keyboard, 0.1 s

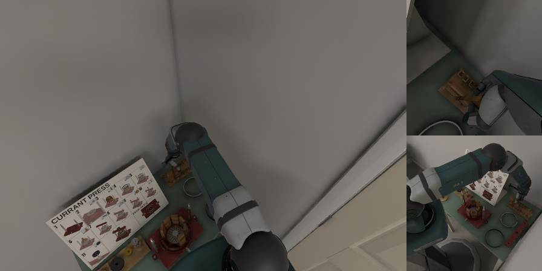R -151 937 623, 33 91 -27, -60 42 68, 8, tips 18 27 107, 19 56 108, 7 45 67. Base. Camera 1014, 0 72 69, 100 0 0

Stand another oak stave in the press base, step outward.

> d1 r14 s10 e1 x3
